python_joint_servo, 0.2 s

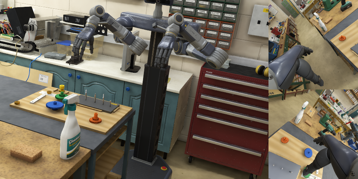R joints -40 92 55 88 -64 -98 -39, 561 -190 325, 0 0 -100, 100 0 0, 96, tips 15 -12 123, 21 106 124, 4 106 125, -13 107 122, -28 104 102. L joints 49 94 -50 109 75 -107 52, 454 193 336, 0 0 -100, -100 0 0, 96, tips 15 12 123, 21 -106 124, 4 -106 125, -13 -107 122, -28 -104 102. Torso joints 625. Base. Camera 1928 638 724, -88 -34 -34, -40 91 11
right.servo_j([-0.697, 1.601, 0.967, 1.544, -1.111, -1.703, -0.683])
right.gripper.move(0.096)
right.move_thumb(0.015, -0.012, 0.123)
right.move_index(0.021, 0.106, 0.124)
right.move_middle(0.004, 0.106, 0.125)
right.move_ring(-0.013, 0.107, 0.122)
right.move_little(-0.028, 0.104, 0.102)
left.servo_j([0.851, 1.645, -0.871, 1.910, 1.301, -1.861, 0.915])
left.gripper.move(0.096)
left.move_thumb(0.015, 0.012, 0.123)
left.move_index(0.021, -0.106, 0.124)
left.move_middle(0.004, -0.106, 0.125)
left.move_ring(-0.013, -0.107, 0.122)
left.move_little(-0.028, -0.104, 0.102)
torso.move(0.625)
base.move(0.000, 0.000, 0.000)

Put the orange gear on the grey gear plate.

right.servo_j([-0.698, 1.600, 0.966, 1.544, -1.111, -1.702, -0.681])
left.servo_j([0.852, 1.645, -0.872, 1.909, 1.301, -1.860, 0.913])
base.move(0.004, -0.043, 0.087)
